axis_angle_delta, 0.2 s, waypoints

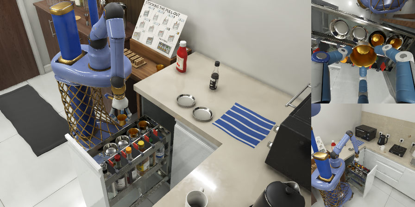R 326 -222 425, -1 1 -100, 57 82 1, 53, tips 0 -34 146, 30 17 146, -30 17 146. Base. Camera 980 -1163 1480, -33 69 -65, 90 43 1

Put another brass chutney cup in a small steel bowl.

position: -0.2 -1.9 -8.2; rotation: -0.16 -0.14 0.98 2.6; gripper: 3.8; thumb: 0.0 0.6 -0.2; index: -0.6 -0.5 -0.2; middle: 0.7 -0.4 -0.2
base: 0.0 0.0 0.0
